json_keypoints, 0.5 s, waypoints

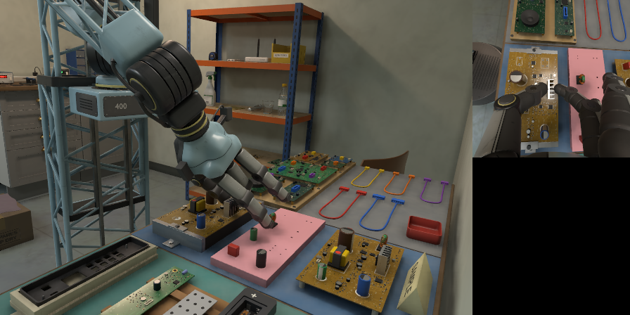R 649 -87 65, -3 57 -82, 99 14 6, 10, tips 0 -18 175, 30 103 173, 0 15 178, -30 95 176. Camera 1084 -544 315, -66 71 -26, 72 69 5
{"arm": {"points": [652.6, -155.3, 163.6, 634.3, -88.9, 64.2, 664.1, -84.7, 66.1], "thumb": [0.0, -18.3, 175.5], "index": [30.3, 102.9, 173.4], "middle": [0.0, 15.1, 177.9], "ring": [-30.3, 94.6, 176.2]}}

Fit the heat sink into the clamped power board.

{"arm": {"points": [687.4, -132.3, 194.7, 664.2, -70.5, 92.8, 700.6, -64.7, 94.8], "thumb": [0.0, -22.4, 175.8], "index": [30.3, 115.3, 165.1], "middle": [0.0, 19.6, 178.1], "ring": [-30.3, 110.8, 167.7]}}
